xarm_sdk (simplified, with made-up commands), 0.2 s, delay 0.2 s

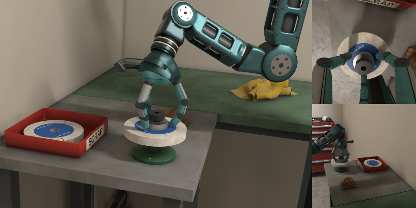R 381 97 97, 0 0 -100, -53 -85 0, 69, tips 0 -43 153, 37 21 153, -37 21 152. Base. Camera 365 1029 434, 2 -95 -31, -100 -4 6
arm.set_servo_cartesian([381.1, 97.0, 96.8, -179.9, 0.0, -32.2])
arm.set_gripper_position(398)
arm.move_thumb(0.0, -43.2, 152.8)
arm.move_index(37.2, 21.5, 152.9)
arm.move_middle(-36.8, 21.3, 152.5)
base.move(0.0, 0.0, 0.0)

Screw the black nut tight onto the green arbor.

arm.set_servo_cartesian([381.2, 97.1, 109.2, -179.9, 0.0, -32.3])
arm.set_gripper_position(391)
arm.move_thumb(0.0, -42.1, 152.8)
arm.move_index(36.1, 21.4, 152.8)
arm.move_middle(-37.0, 21.3, 152.5)
base.move(-0.1, 0.0, 0.0)
